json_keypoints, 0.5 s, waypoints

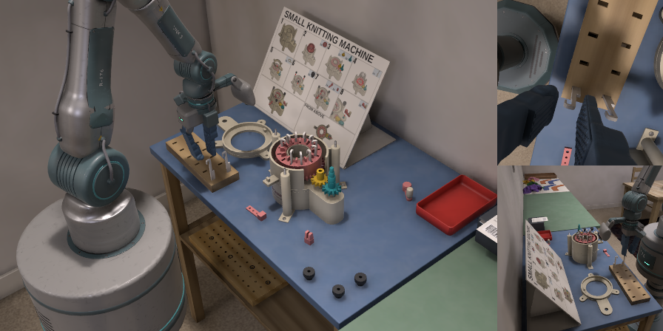R 368 83 114, 1 0 -100, 100 -4 1, 23. Base. Camera -309 -1098 1160, 43 64 -63, 79 -61 -8
{"arm": {"points": [366.4, 83.6, 234.1, 346.3, 84.2, 113.9, 388.8, 82.4, 114.3]}, "base": [0.0, 0.0, 0.000]}

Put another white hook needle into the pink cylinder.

{"arm": {"points": [364.4, 84.1, 198.6, 344.0, 84.7, 78.4, 386.5, 83.0, 78.7]}}
